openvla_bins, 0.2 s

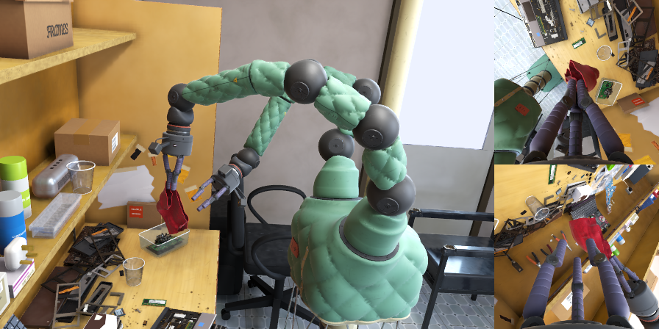R -144 120 1318, -61 57 -55, 73 11 -68, 36. L -208 59 1179, -14 98 17, -99 -14 -3, 3. Camera 829, 8 -93 -35

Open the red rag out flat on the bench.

122 129 122 96 157 104 87 131 128 129 133 77 109 0
